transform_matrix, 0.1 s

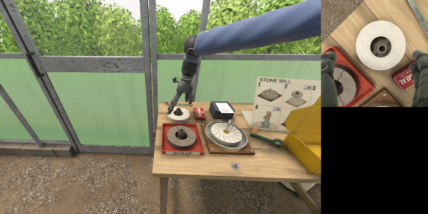R 835 -28 903, 10 12 -99, 77 -64 0, 152, tips 0 -92 177, 15 90 178, -15 90 178. Base. Head 7 32. Camera 146 7 1330, 84 10 -54, 12 -99 0
matrix: 0.635 0.767 0.098 0.835 0.757 -0.642 0.124 -0.028 0.158 -0.005 -0.987 0.903; gripper: 0.152; thumb: 0.000 -0.092 0.177; index: 0.015 0.090 0.178; middle: -0.015 0.090 0.178
base: 0.000 0.000 0.000
head: 0.120 0.566

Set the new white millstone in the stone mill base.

matrix: 0.634 0.765 0.108 0.856 0.756 -0.643 0.122 -0.026 0.162 0.004 -0.987 0.905; middle: -0.015 0.089 0.179
